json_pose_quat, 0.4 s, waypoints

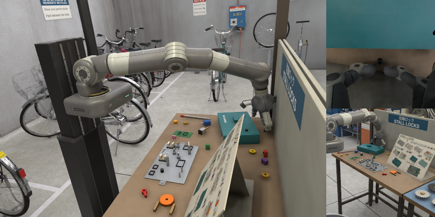R 766 374 28, 15 8 -98, -34 94 2, 17, tips 0 -23 157, 30 123 158, 0 17 158, -30 121 160. Base. Camera 857 -758 599, -47 80 -38, 88 47 -10
{"arm": {"position": [0.766, 0.374, 0.028], "rotation": [0.082, -0.172, 0.981, 0.027], "gripper": 0.017, "thumb": [0.000, -0.023, 0.157], "index": [0.030, 0.123, 0.158], "middle": [0.000, 0.017, 0.158], "ring": [-0.030, 0.121, 0.160]}, "base": [0.000, 0.000, 0.000]}

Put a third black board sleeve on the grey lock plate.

{"arm": {"position": [0.767, 0.373, 0.003], "gripper": 0.023, "thumb": [0.000, -0.024, 0.157], "index": [0.030, 0.125, 0.157], "middle": [0.000, 0.022, 0.160], "ring": [-0.030, 0.126, 0.156]}}
